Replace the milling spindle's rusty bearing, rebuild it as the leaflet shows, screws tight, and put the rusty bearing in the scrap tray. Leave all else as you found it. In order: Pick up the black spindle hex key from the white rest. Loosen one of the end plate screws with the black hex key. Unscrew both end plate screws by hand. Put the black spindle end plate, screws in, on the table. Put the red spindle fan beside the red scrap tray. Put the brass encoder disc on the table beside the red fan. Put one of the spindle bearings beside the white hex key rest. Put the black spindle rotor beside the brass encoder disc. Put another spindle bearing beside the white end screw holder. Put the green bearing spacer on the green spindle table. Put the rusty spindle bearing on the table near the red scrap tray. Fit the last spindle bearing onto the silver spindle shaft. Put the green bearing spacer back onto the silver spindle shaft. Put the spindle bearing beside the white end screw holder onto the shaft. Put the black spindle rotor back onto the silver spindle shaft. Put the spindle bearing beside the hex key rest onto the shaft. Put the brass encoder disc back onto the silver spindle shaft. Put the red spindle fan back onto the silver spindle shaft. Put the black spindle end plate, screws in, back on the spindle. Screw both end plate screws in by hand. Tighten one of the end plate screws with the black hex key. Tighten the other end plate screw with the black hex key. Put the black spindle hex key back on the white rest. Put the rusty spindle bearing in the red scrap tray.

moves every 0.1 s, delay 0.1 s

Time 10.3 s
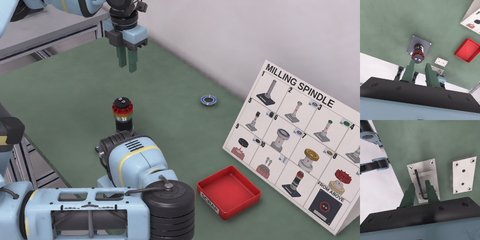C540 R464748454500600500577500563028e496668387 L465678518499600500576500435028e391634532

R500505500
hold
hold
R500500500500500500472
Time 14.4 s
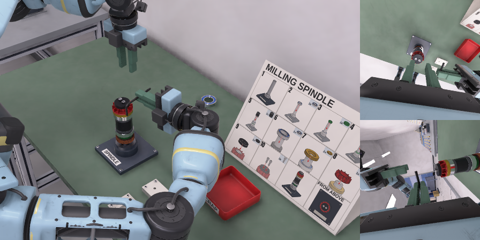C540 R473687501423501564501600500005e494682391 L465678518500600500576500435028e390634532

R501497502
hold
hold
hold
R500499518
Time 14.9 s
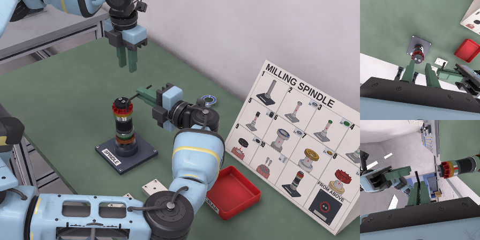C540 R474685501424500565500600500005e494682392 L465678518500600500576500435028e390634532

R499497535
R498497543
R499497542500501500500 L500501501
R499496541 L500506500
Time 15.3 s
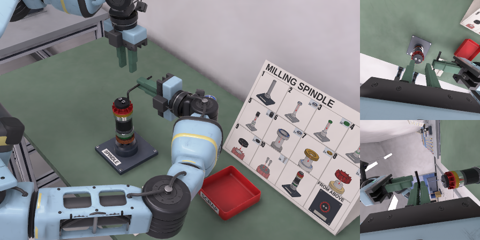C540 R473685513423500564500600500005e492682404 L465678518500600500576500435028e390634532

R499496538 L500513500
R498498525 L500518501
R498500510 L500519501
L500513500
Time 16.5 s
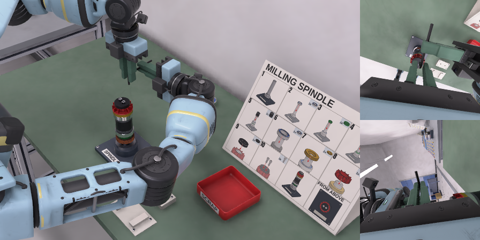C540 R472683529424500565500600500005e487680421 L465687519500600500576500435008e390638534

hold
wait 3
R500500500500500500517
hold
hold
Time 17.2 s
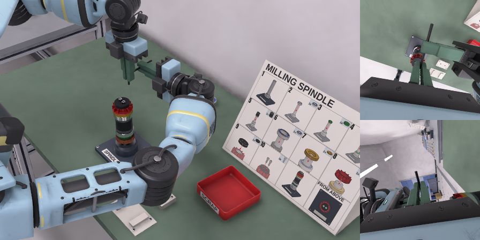C540 R472683529424500565500600500011e487680421 L465687519500600500576500435004e390638534

hold
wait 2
R517500485
R532500469500500500478 L500500500500503499500
R530501460e512498468 L501500499500521500500e499500501
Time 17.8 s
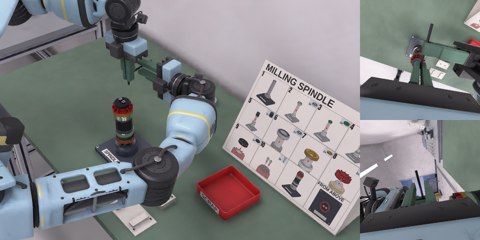C540 R475683527424500565500600500022e488680419 L465687519500600500576500435004e390638534

R515502457e513499459 L500500499500541500500
R498503454 L500500500500549500500
R487504451 L499501501501550500500
R482503450 L500500500501551500500e501505501
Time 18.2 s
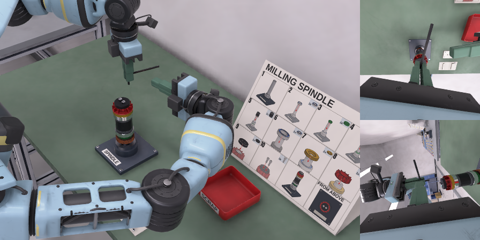C540 R482684508424500565500600500000e493681401 L465687519500600500535500406004e390639535

R482503453 L500499499500551500500
R488502471 L500500499500551500500e500503501
R496500490 L500500500501551500500
L500500502501551500500
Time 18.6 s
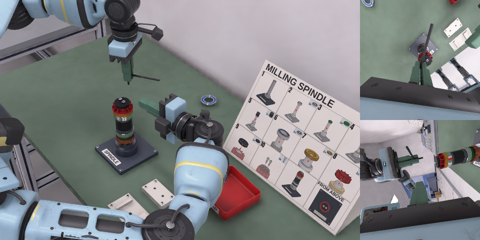C540 R476685490424500565500600500000e494682380 L465687518500600500460500408004e391642536

L501501501500551500500e500504501
L500500500500551500500
L498502498501548500500
L487513492501535500500
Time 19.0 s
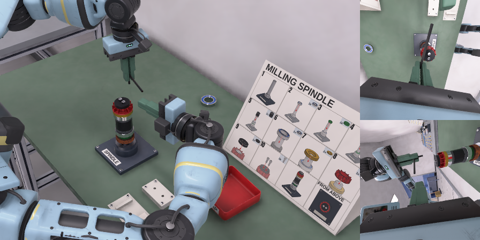C540 R476685490424500565500600500000e494682380 L465687519500600500408500462004e391644536

L478523486500521500500e485508518
L483518489499509500500e489506513
L493506496
hold
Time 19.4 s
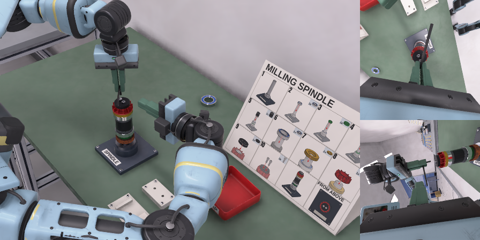C540 R475685490424500565500600500000e494682380 L459694514500600500400500497004e387647542

hold
L500500500500500500500
hold
hold
hold
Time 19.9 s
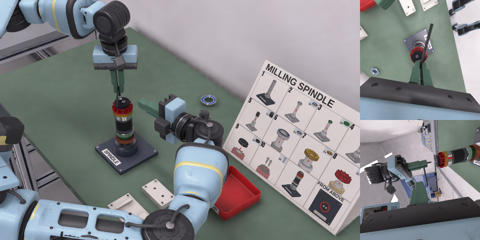C540 R476685490424500565500600500000e494682380 L458694514500600500400500497004e387647542

hold
L501504501
L501509501
L500509500
L500506500
L500504500500499500500
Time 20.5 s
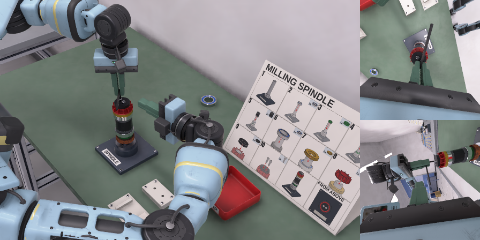C540 R476685490424500565500600500000e494682380 L459697514500600500400500497004e387649542

L501504500500497500500
L501504500500492500500
L501504500500487500500
L501502500500485500500
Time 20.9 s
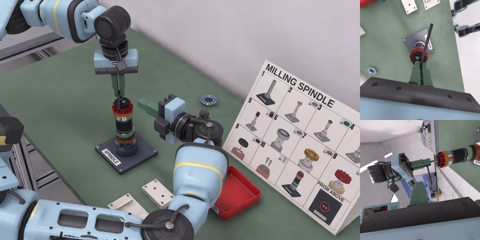C540 R475685490424500565500600500000e494682380 L459698514500600500400500491004e387649542

L501502500500481500500
L501502500500467500500e499495499
L501502500499453500500
L501502500499447500500e498493499
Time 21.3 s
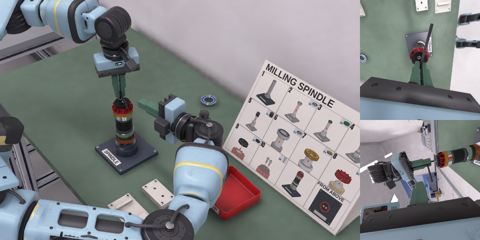C540 R475685490424500565500600500000e494682380 L459698514500600500409500459004e388648542

L501502500500450500500
L501502500500474500500
L500502499500499500500
hold
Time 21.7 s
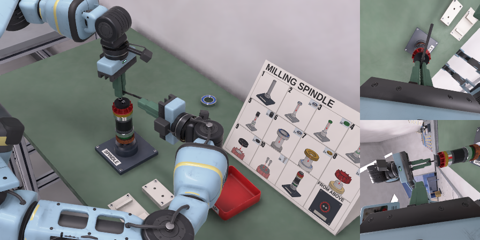C540 R475685490424500565500600500000e494682380 L459698515500600500450500413004e387646541

L500502499500503500500
hold
hold
L500501500499479500500
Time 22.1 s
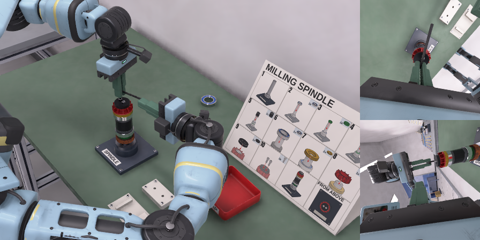C540 R476685490424500565500600500000e494682380 L459698515500600501446501416004e387646541

L500500500499458500500
L500500500499451500500e498493499
L500500500499450500500
L500500500500450500500
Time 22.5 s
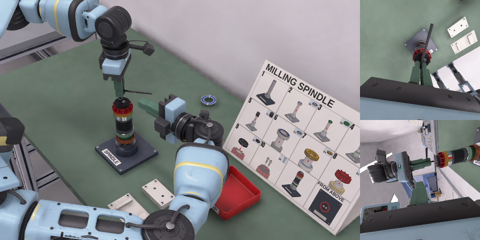C540 R476685490424500565500600500000e494682380 L459698515500600500493500400004e387645541

L500500500500450500500e499493498
L500500500499450500500
L500500499499450500500e497491498
L500500499499450500500
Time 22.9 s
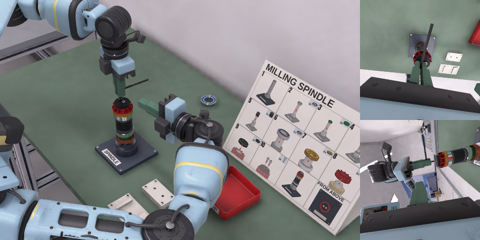C540 R476685490424500565500600500000e494682380 L459698515500600500563500422004e387642540

L500501499500450500500
L500501499500449500500e499493497
L500501499500450499500
L500501499500450499500e498489496
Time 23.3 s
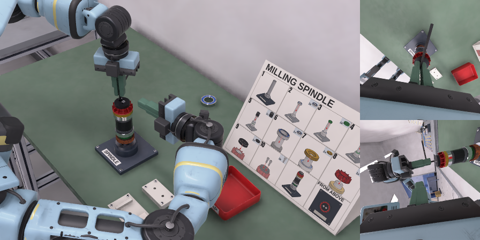C540 R475685490424500565500600500000e494682380 L459698515499600500599501488004e386638539

L500501499499450500500
L500501499499450500500
L500501499499454500500
L501500499500478499500
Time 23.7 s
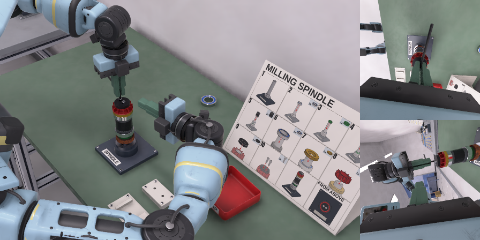C540 R476685490424500565500600500000e494682380 L458698515500600500581500559004e386635538

L501499499500502499500e500496498
L501493499500508500500e499496498
L501488499500507500500e499497499
L501491499500523500500e499501501
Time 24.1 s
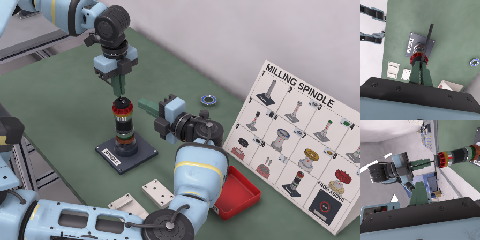C540 R476685490424500565500600500000e494682380 L458697515500600500571500570004e385633537

L500497501500543500500e500506504
L500500501500552500500
L500500501500553500500
L499501500500553500500e501509504
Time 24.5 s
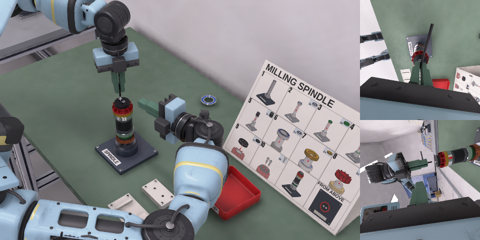C540 R476685490424500565500600500000e494682380 L459694515500600500597500524004e385635538

L500500500501554500500
L500499500501553500500
L500500500500553500500e501508503
L500500500500553500500
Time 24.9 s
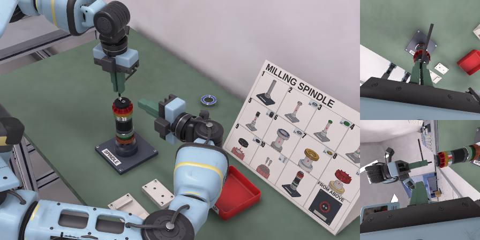C540 R476685490424500565500600500000e494682380 L458694515500600500585500447004e386639540

L500500500501554500500e501506502
L500500500501554500500
L500500500500553500500
L500501501500553500500e501507502
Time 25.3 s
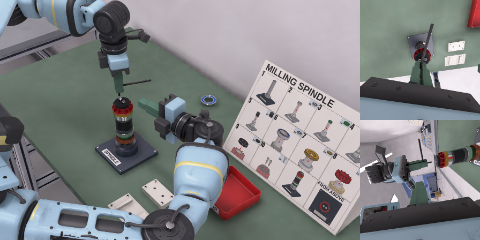C540 R476685490424500565500600500000e494682380 L458694515500600500520500402004e386642541

L500500500501553500500
L500499500501553500500e501503500
R500500500 L500500500501554500500
L500500500500554500500
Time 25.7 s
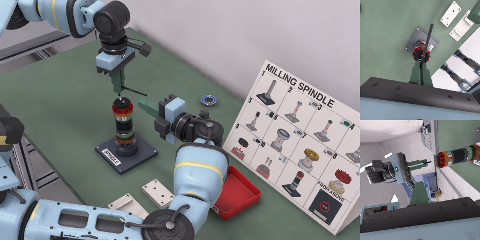C540 R476685490424500565500600500000e494682380 L458694515500600500444500417004e387645542

L500500500500553500500e501505501
L500500500501553500500
L500500500501554500500
L500501499500554500500e502504500
